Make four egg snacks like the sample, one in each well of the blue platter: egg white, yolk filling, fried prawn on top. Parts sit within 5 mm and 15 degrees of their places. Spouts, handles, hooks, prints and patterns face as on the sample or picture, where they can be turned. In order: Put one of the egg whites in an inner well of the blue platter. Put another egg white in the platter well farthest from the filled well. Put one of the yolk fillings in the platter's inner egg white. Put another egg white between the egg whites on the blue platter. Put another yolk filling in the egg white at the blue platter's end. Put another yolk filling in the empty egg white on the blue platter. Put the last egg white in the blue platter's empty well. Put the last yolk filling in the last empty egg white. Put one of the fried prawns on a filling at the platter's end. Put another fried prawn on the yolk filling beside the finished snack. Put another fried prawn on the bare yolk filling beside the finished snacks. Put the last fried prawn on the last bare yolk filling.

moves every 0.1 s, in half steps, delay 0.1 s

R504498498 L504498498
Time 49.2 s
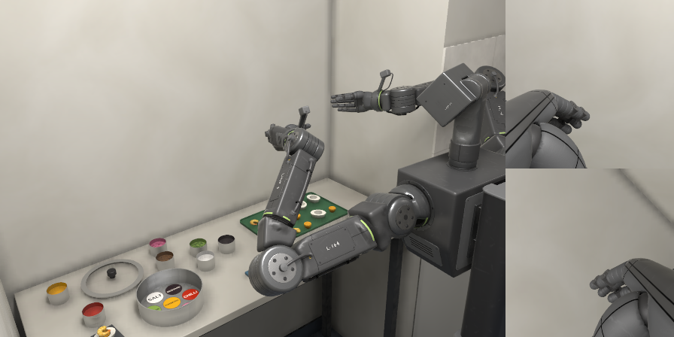C524 R558600594400502502503525597080t513490603i518589604m503590605r489590602l476588586e671596593 L518604542540510591591487462081t513510603i518411604m503411605r489410602l476412586e503644438

R504496498 L504496498
R504486498e500488500 L504486498e500486500
R504472498e500474500 L504472498e500472500
R504458498e498460501 L504456498e500458500
R504444498e500450500 L504444498e498444501
R504434498e499444498 L504434498e497436504
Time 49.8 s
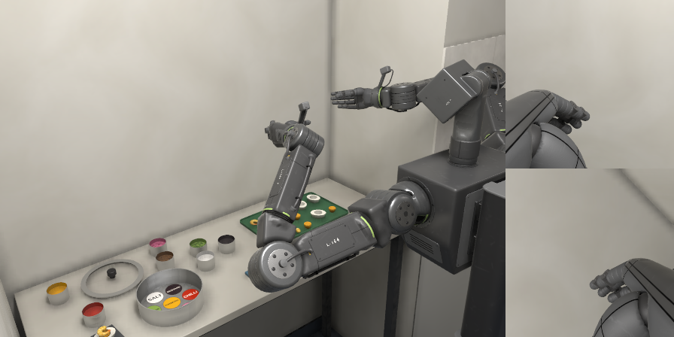C524 R558597594400502502503525597080t513490603i518589604m503590605r489590602l476588586e671593592 L518600542540510591591487462081t513510603i518411604m503411605r489410602l476412586e503641438

R504434500e499442498 L504436500e497436504
R504438500e500442500 L504438500e499440503
R504440500e500442500 L504438498e500440500
R504440498e500442500 L502440499e500440500
R504444498e498444501 L502442499e500442500
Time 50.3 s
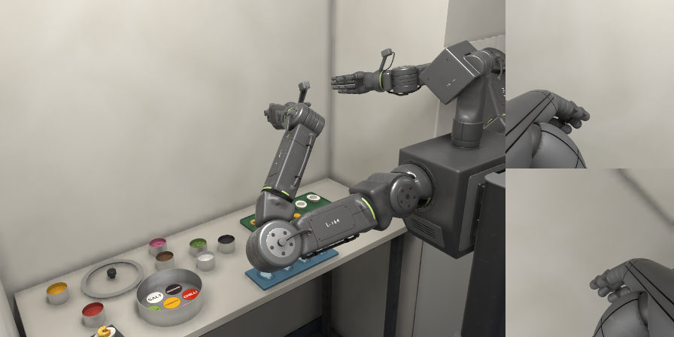C524 R558584594400502502503525597080t513490603i518589604m503590605r489590602l476588586e671581592 L518588542540510591591487462081t513510603i518411604m503411605r489410602l476412586e502629439

R504444498e498444501 L504444498e500444500
R502444499e498444501 L504442498e500444500
R502442499e498444501 L504442498e500444500
R504440498e500444500 L504440498e500442500
R504444498e500446500 L504444498e500444500
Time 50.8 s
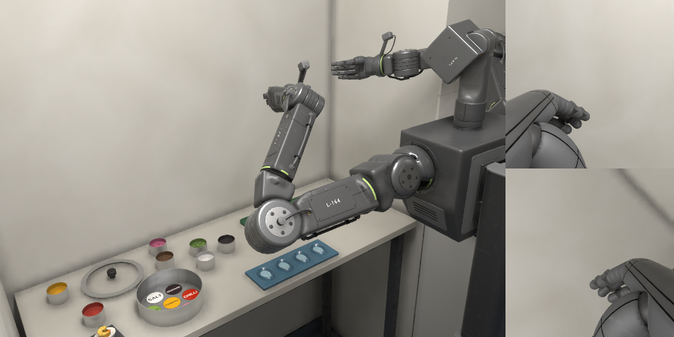C524 R558573594400502502503525597080t513490603i518589604m503590605r489590602l476588586e671570592 L518577542540510591591487462081t513510603i518411604m503411605r489410602l476412586e502617439

R504444500e500448500 L504446498e500446500
R504448500e501450502 L504448500e500448500
R504446500e499448503 L504446500e500446500
R504450498e499446503 L504450500e502448499
R504460498e497452504 L504458498e503458496
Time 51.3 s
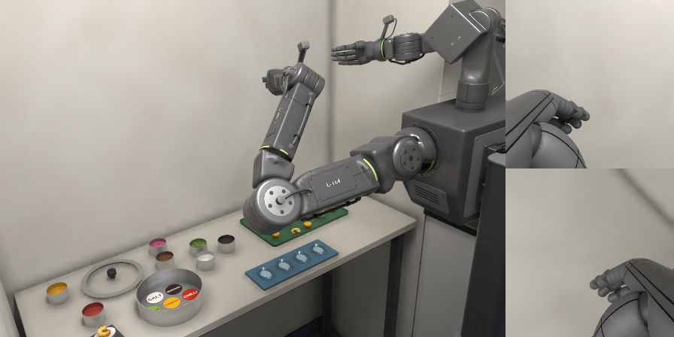C524 R558562594400502502503525597080t513490603i518589604m503590605r489590602l476588586e671559592 L518566542540510591591487462081t513510603i518411604m503411605r489410602l476412586e502607439

R504474498e499466503 L504472498
hold
hold
hold
hold
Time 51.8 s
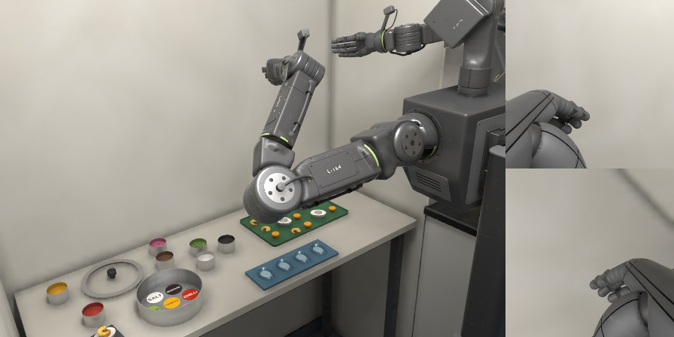C524 R558557594400502502503525597080t513490603i518589604m503590605r489590602l476588586e671553593 L518561542540510591591487462081t513510603i518411604m503411605r489410602l476412586e503601438

B502503495
B506510481
B513519463
B519527447
B523532437
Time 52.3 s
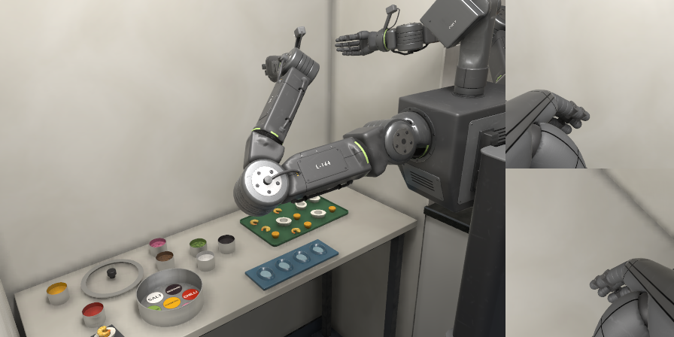C524 R561557598400501509509525596080t513490603i518589604m503590605r489590602l476588586e672553590 L518560549546511588589488455081t513510603i518411604m503411605r489410602l476412586e496601445

B525535433
B524534435
B521529443
B515522456
B509513474
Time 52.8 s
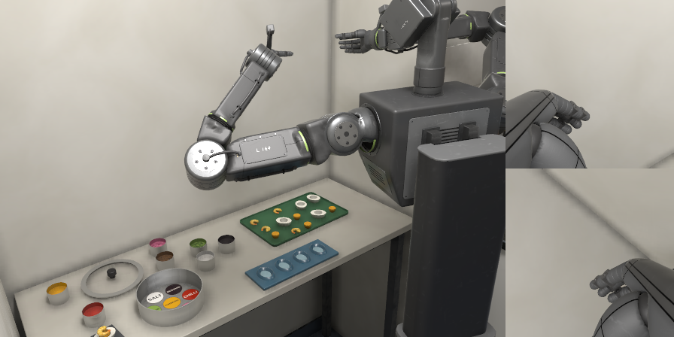C524 R564557614405502531530525592080t513490603i518589604m503590605r489590602l476588586e674553580 L511561576564510576576486437081t513510603i518411604m503411605r489410602l476412586e470601478

hold
hold
hold
hold
hold
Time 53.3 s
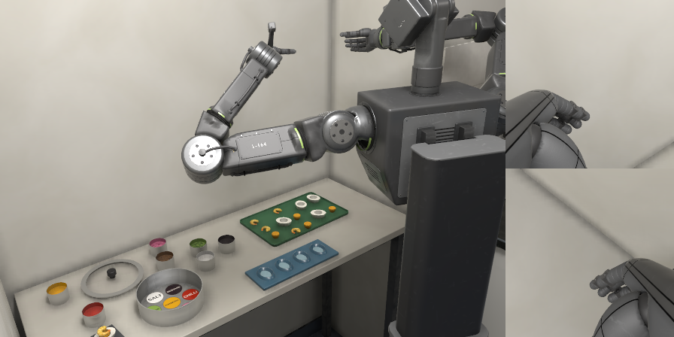C524 R568557614406502534533525591080t513490603i518589604m503590605r489590602l476588586e674553578 L514560578566511574575487435081t513510603i518411604m503411605r489410602l476412586e466601485

hold
hold
hold
hold
hold
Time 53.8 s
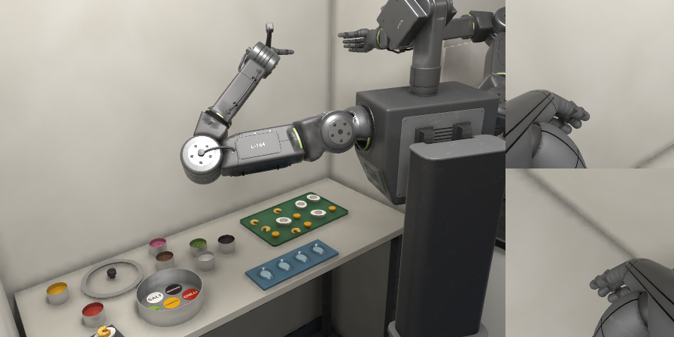C524 R567557615406502534533525591080t513490603i518589604m503590605r489590602l476588586e674553578 L513560579566510574575487435081t513510603i518411604m503411605r489410602l476412586e466601485

Li499500500m500510501r500506501l500501500
Li497500500m500537490r500528499l501515506
Li496500500m501550470r501552479l504541500
Li496500500m502538461r502549457l506553479
Lm502518469r500528459l504538462
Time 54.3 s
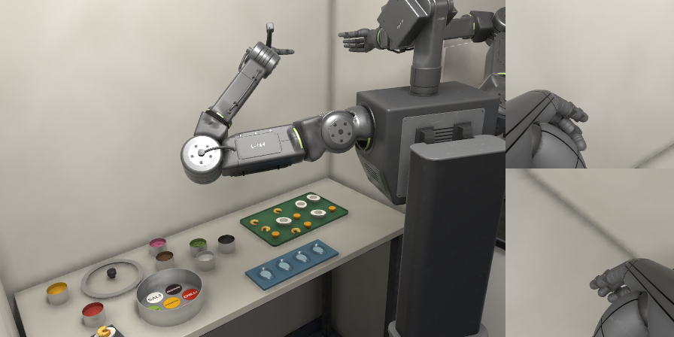C524 R567557615406502534533525591080t513490603i518589604m503590605r489590602l476588586e674553578 L513560579566510574575487435065t513510603i515411604m504454588r492451593l479440591e466601485

Lm501504486r500505474l501516465
Lm500502494r501500493l500500483
Lm500501496r501500498l501500496
L502500499r501500498l501500498
L495504503499500503500r500500497l501500497
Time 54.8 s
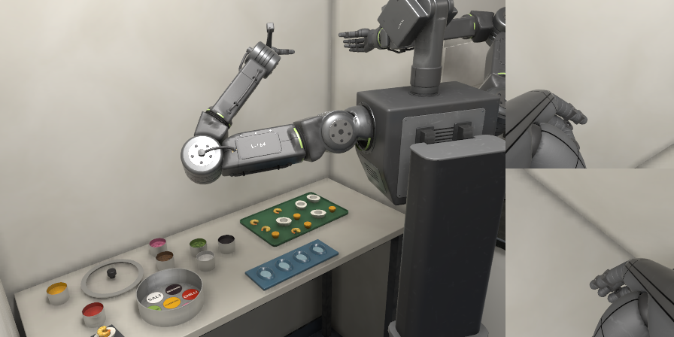C524 R567557615406502534533525591080t513490603i518589604m503590605r489590602l476588586e674553578 L513560578566510574575487435060t513511603i513412604m505464563r492466559l482467553e466601485

L481512507497498508500r500500498l500500498
L463526511496496515500r500500499l500500499
L443544519494494523500e506540499
L424564526491494531500e510550497
L411588532486494540500e513562500
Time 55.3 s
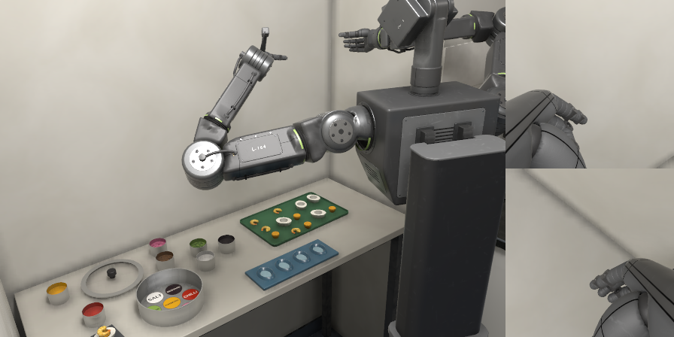C524 R567557615406502534533525591080t513490603i518589604m503590605r489590602l476588586e674553578 L506565581564518575577492436060t513511603i513412604m505464562r492466556l482467550e466604484

R502500499 L402616537479498548500e517572503
L399648540473502553500e521582503
L406680539466508559500e529588508
L418712538462518563500e537596511
L442738535457530568500e544602517
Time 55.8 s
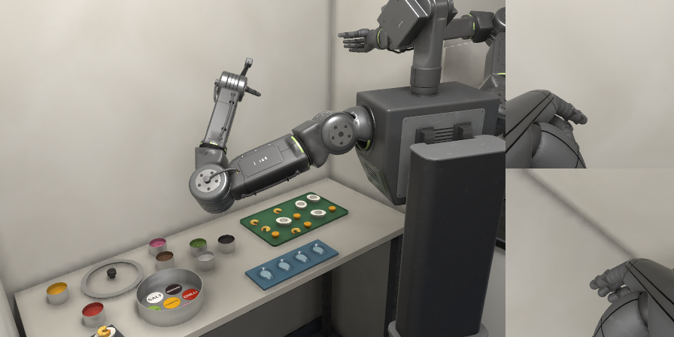C524 R567557615406502534533525591080t513490603i518589604m503590605r489590602l476588586e674553578 L486593589553549569576508435060t513511603i513412604m505464562r492466556l482467550e470619484

L470760530454544569500e552602524
L501762529455556573500e555600531
L527746527462566577500e559592538
L548722530472576580500e560584546
L565694533480584581500e560576551
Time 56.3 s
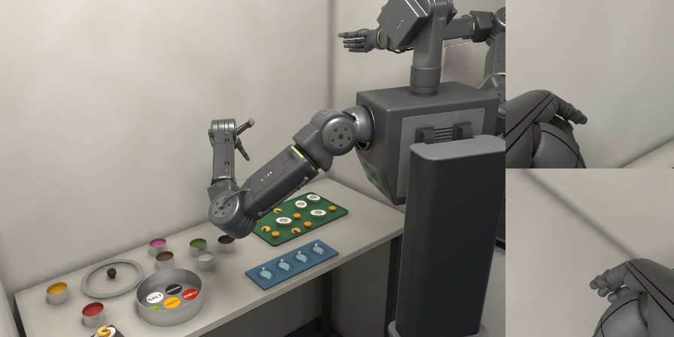C524 R567557615406502534533525591080t513490603i518589604m503590605r489590602l476588586e674553578 L481644594536587534543517411060t513511603i513412604m505464562r492466556l482467550e480639489

L579674535486590580500e560568555
L588654535491592578500e559560556
L594634537497590571500e558552554
L594614534500586564500e554544551
L593594530501580557500e551536549
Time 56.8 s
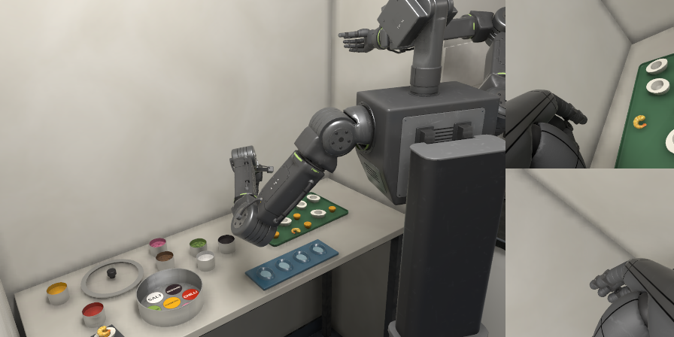C524 R567557615406502534533525591080t513490603i518589604m503590605r489590602l476588586e674553578 L496678601500599515475515404060t513511603i513412604m505464562r492466556l482467550e492653499

L587574527502572550500e543528543
L573558522504562540500e536520538
L560540518504548531500e527514529
L541526511503534521500e521510521
L525514506
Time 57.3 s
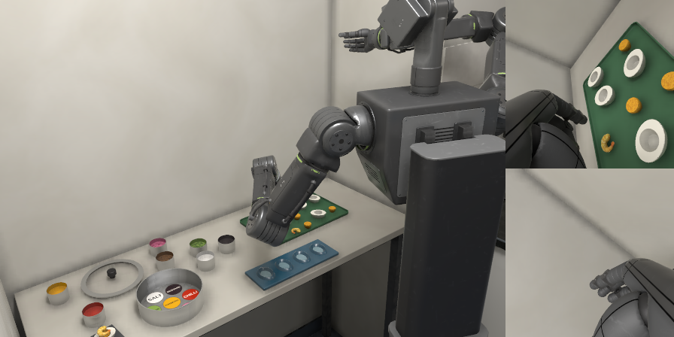C524 R567557615406502534533525591080t513490603i518589604m503590605r489590602l476588586e674553578 L510692606478595522433502426060t513511603i513412604m505464562r492466556l482467550e500658507

hold
L504500500501504502500
hold
hold
L501498497
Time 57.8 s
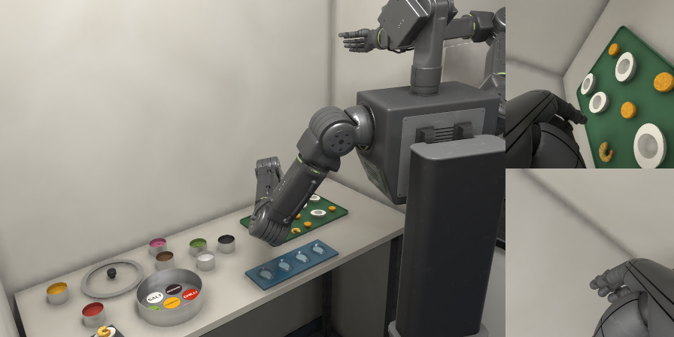C524 R567557615406502534533525591080t513490603i518589604m503590605r489590602l476588586e674553578 L512693607476594524429500430060t513511603i513412604m505464562r492466556l482467550e502659509

hold
hold
L500498496
L502498495
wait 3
L503498501i500501500
L509498509500504500500t500494501i500506501
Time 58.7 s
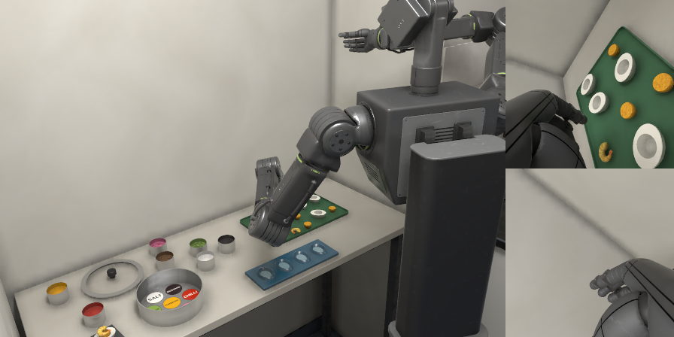C524 R567557615406502534533525591080t513490603i518589604m503590605r489590602l476588586e674553578 L513693607476594524429500430060t513511603i513412604m505464562r492466556l482467550e502659508

L518498523500510500500t500489501i500511501
L532498542500520500500t500488501i500510500
L545498560503528501500t500488500
L558498578503536501500t500495500i500500499
L567498592503542501500i500499500
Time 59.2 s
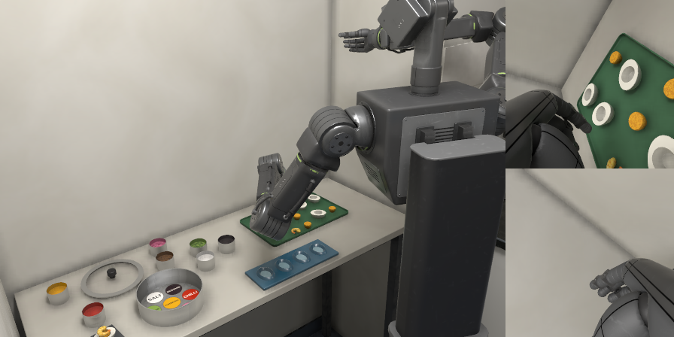C524 R567557615406502534533525591080t513490603i518589604m503590605r489590602l476588586e674553578 L518693614479594527421500438039t513496604i513426606m505464562r492466556l482467550e503658515

L572504598503544501500t500489500i500511500m500500499r500500499l500500499
L571512599503546501500t500498500i500502500m500499500
L561530584503542501500t500491500i500508500
L547548564503538501500t500503500i500497500m500500501
L530560539503532501500l500500501
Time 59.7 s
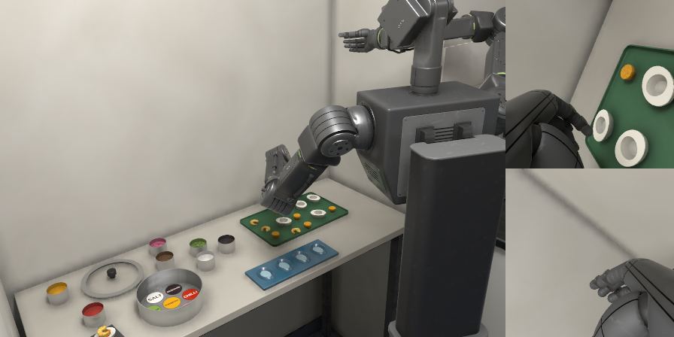C524 R567557615406502534533525591080t513490603i518589604m503590605r489590602l476588586e674553578 L531696633487594533407500464029t513489605i513432606m505463562r492466555l482467550e510653537

L516562519503528501500
L507550505502522499500
L502538499500516500500
L501522497
hold
